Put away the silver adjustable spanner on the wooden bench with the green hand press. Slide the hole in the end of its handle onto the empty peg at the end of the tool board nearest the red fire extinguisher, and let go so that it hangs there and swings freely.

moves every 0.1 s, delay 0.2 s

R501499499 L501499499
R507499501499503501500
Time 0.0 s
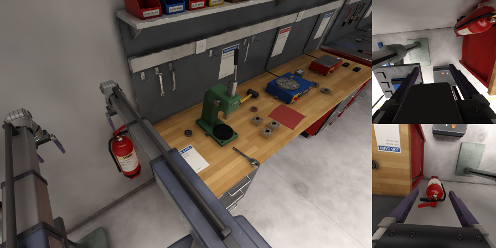C545 R410675422500600500419500442080e425612401 L341675372500600500581500558080e356612351

R517498504498508502500
R531498508496514504500
R545498512494520506500
R553497514493523507500
R554496513493524507500
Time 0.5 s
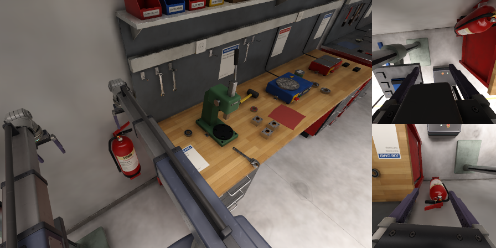C545 R425675426493600494408491462080e438612406 L341675372500600500581500558080e356612351

R553495512493524507500
R553495511493525507500 L500499499
R553494511493524507500
R553494510494524507500
R553493509494524507500
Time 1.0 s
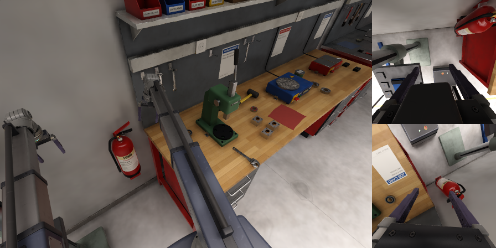C545 R449673432477597488403478502080e471612415 L341675372500600500581500558080e356612351

R554492508493524507500
R554492507493524507500
R554491506493524507500
R554491505494524508500
R554490505494524508500
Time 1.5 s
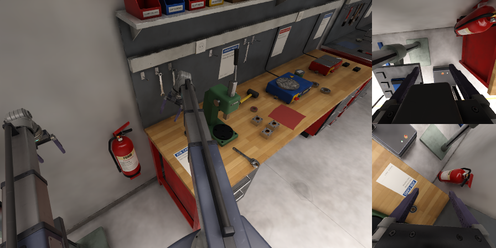C545 R477670436460591490417469546080e504612417 L341675372500600500581500558080e356612351

R554490504494524508500
R554490503494523508500
R553489502494523508500
R554489501494523508500
R554488499494523509500
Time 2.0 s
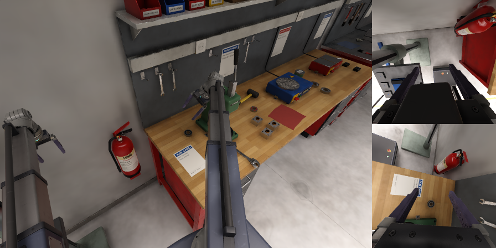C545 R508665439444583503453466582080e536612413 L341675372500600500581500558080e355612351

R555488498494523509500
R555488497495523509500
R554487497495522509500
R553487496495522510500
R554487495495522510500
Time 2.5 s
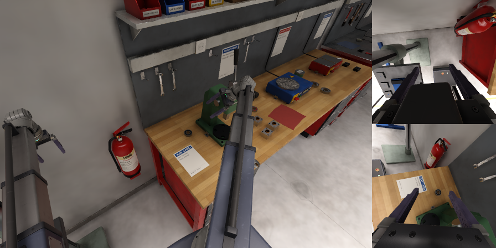C545 R534659438436575518491470595080e565612403 L341675372500600500581500558080e355612351

R554487493495521510500
R554486491496521510500
R554486490496521511500
R554486489496521511500
R554486488496521511500
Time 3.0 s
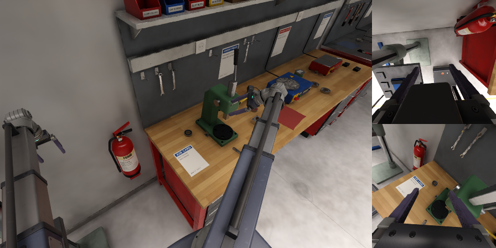C545 R562653435433564538533480592080e591612390 L341675372500600500581500558080e355612351

R553486487497520511500
R548486487498518511500
R542487488498516510500
R533490489498512508500
R525493491499509506500
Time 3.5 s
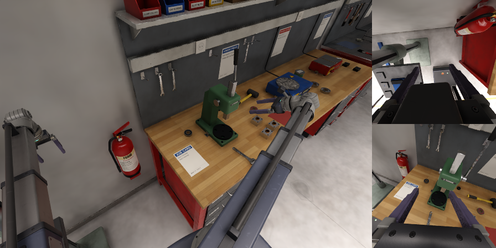C545 R591646428438553558567497574080e611612375 L341675372500600500581500558080e355612351

R514495495500506503500
R505497498
R500498499500500500500
R499499499
hold
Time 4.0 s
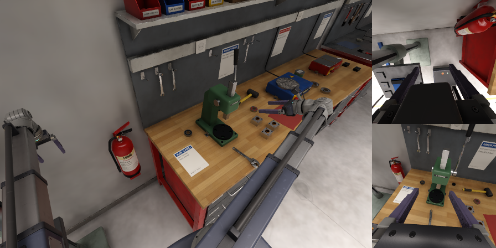C545 R596645427440551562572500570080e616612370 L341675372500600500581500558080e355612352

hold
hold
hold
hold
R498498499
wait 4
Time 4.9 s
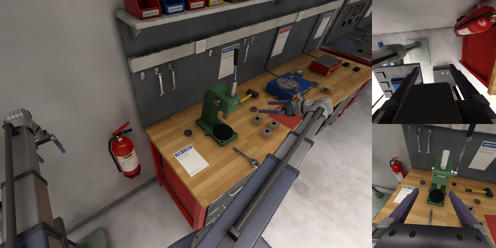C545 R596645427440551561571500570080e616612370 L341675372500600500581500558080e355612351

R499500499 L499501499
R499504499e500505499 L499504499e500505500
R499508499e500509499 L499508499e500509500
R499511499e500513499 L499512500e500513500
R499514499e500516499 L499515500e500516500
R500517499e500519500 L500519500e500519500
R500521499e500522500 L500522499e501522500
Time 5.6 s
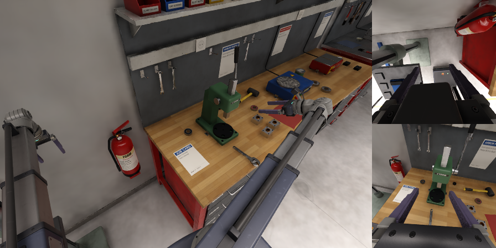C545 R596645427440551561571500570080e615612370 L341675372500600500581500558080e355612352

R499524499e499523500 L500525499e500523500
R499526499e498523501 L499527499e500523500
R499527499e498523501 L499529499e500523500
R499526499e499523501 L499529499e500523500
R499525500e499523501 L499529499e500523500
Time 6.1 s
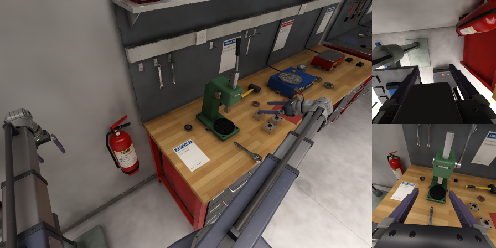C545 R596646426440552561571500570080e615612370 L341675372500600500581500558080e355612351

R500525500e499523501 L499529499e500523500
R500524499e500523500 L499529500e500523500
R499524499e500523499 L499528500e500523500
R499523499e499523499 L500528499e500523500
R499524499e500523500 L500528499e501523499
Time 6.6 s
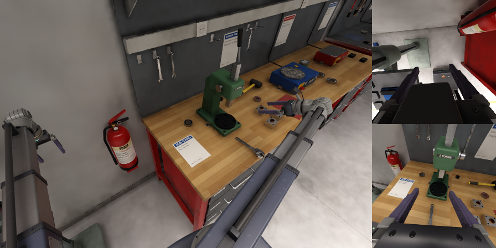C545 R596646427440553561571500570080e615612370 L341675372500600500581500558080e355612352

R499524499e500523500 L499528499e500523500
R499524499e500523500 L499528500e500523500
R499525499e500523500 L499529499e500523500
R500525499e500523500 L500529499e500523500
R500525500e500523500 L500529499e500523500
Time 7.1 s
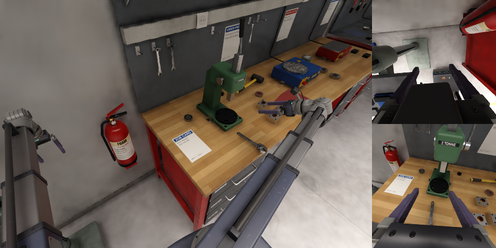C545 R596646426440553561571500570080e615612370 L341675372500600500581500558080e355612352

R500525500e500523500 L499530500e500523500
R499524499e499523500 L499529500e500523500
R499524499e499523499 L499529499e500523500
R499524499e499523500 L500529499e500523499
R499524499e499523500 L499529499e500523500
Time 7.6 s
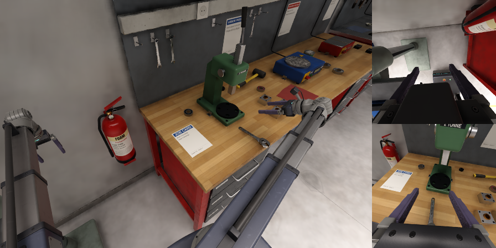C545 R596646427440553561571500570080e615612370 L341675372500600500581500558080e355612352

R499524499e499523500 L499529500e500523500
R500524499e500523500 L499528500e500523500
R500525500e500523500 L500530499e500523500
R499524500e500523500 L500529499e501523499
R499525499e499523500 L500529499e500523500
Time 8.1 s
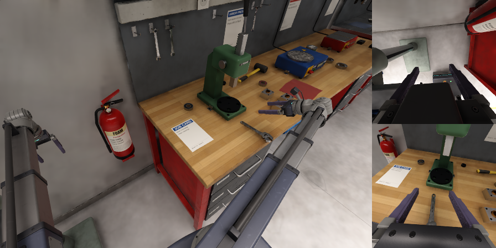C545 R596646427440553561571500570080e615612371 L341675372500600500581500558080e355612352

R499524499e500523499 L499528500e500523500
R500524499e500523500 L499529500e500523500
R500524499e500523500 L499528499e500523500
R499524499e500523500 L500529499e500523499
R499524500e499523500 L500529499e500523500
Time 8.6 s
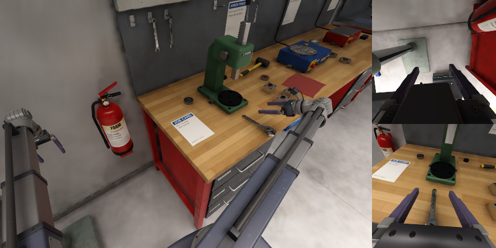C545 R596646427440553561571500570080e615612370 L341675372500600500581500558080e355612352

R499524500e500523500 L499528500e500523500
R500523499e500523500 L499528500e500523500
R500521499e500523499 L499526499e500523500
R500518499e501523499 L500522499e500523499
R499515499e500519499 L500518499e500519500
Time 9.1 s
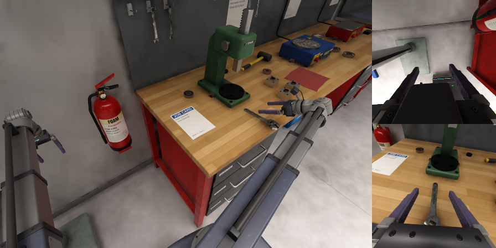C545 R596645427440552561571500570080e616612370 L341675372500600500581500558080e355612352

R499510499e500512499 L500512500e500512500
R499506500e500507500 L499507500e500507500
hold
hold
hold
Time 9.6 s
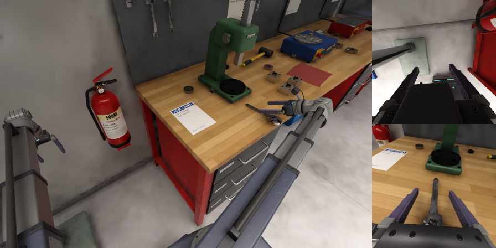C545 R596645427440551561571500570080e616613370 L341675372500600500581500558080e355613352

hold
R500506499497501498466 L500500499
R501513499494501495500
R502516499493502493500
R503516499493502493500
R503516498493502493500
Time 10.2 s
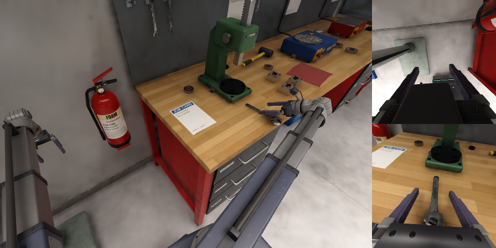C545 R596648427443557559572501569077e614612371 L341675372500600500581500558080e355612352

R503515498493501493500
R502509499496501495500
hold
hold
R500501499499500499460
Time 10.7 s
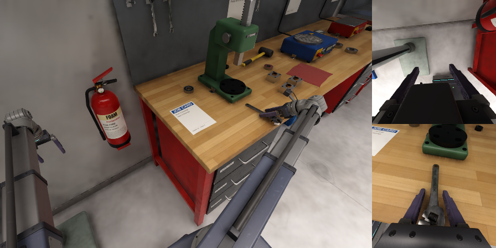C545 R598655426451567555574500567046e612612374 L341675372500600500581500558080e356612352

R500501499499500499460
R500501499499500499460
hold
hold
R500501500500500499461
hold
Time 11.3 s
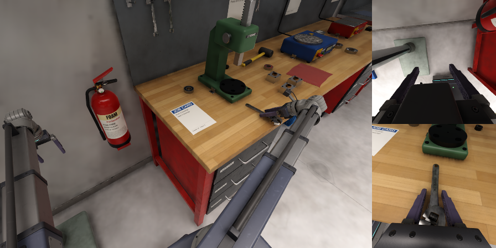C545 R598655426451568555574500567026e612613374 L341675372500600500581500558080e356613352

hold
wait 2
R500500502 L500498500
R500496502e500496502 L500495500e500496500
R500491502e500491502 L500491500e500491500
R499484500e500486501 L499485500e500486500
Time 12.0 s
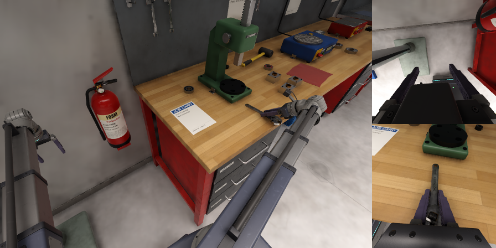C545 R598656426451568555574500567022e611613373 L341675372500600500581500558080e355613351

R499479499e501481501 L499480499e500481500
R499474499e502479500 L499476499e500479500
R500470499e503477499 L499472499e500477500
R500469499e503477498 L499470500e500477500
R500470499e502477499 L500470500e500477500
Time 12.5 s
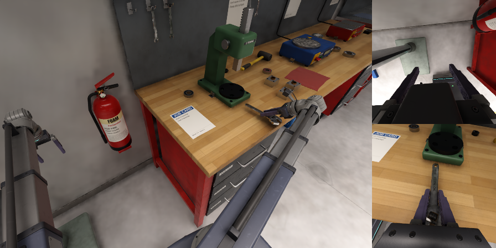C545 R598655426451567555574499567022e611612373 L341675372500600500581500558080e355612351

R499471499e502477500 L500470499e501477500
R499472499e501477500 L500471499e500477500
R499471499e501477500 L499469499e500477500
R500471499e502477500 L499469500e500477500
R500472499e502477500 L499470499e500477500
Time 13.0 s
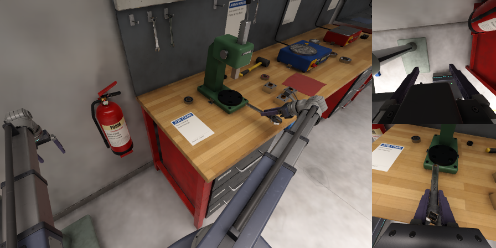C545 R598654426450567556574499567022e612612373 L341675372500600500581500558080e355612351

R499472499e501477500 L499470499e500477500
R499472499e501477500 L499469499e500477500
R499472499e501477500 L499470499e500477500
R499473499e501477501 L500470499e500477500
R499471499e502477500 L500469499e500477500
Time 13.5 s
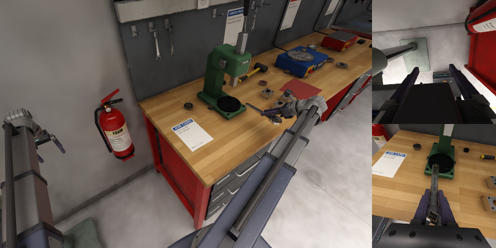C545 R598655426450567556574499567022e612612373 L341675372500600500581500558080e355612351

R500472499e502477500 L500470500e500477500
R500472499e502477500 L499470500e500477500
R499472499e501477500 L499470499e500477500
R499472499e501477500 L499470499e500477500
R499472499e501477501 L499470499e500477500
